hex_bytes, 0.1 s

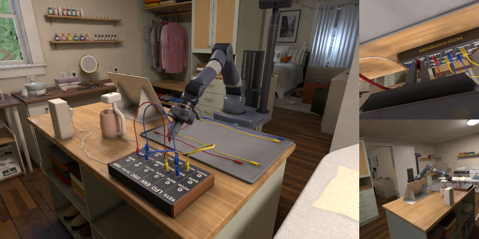R -37 370 823, -45 75 -48, 73 -1 -68, 10. Base. Camera 470, 0 34 94, 100 1 0

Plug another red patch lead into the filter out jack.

7598028BE800800800FFF800800800
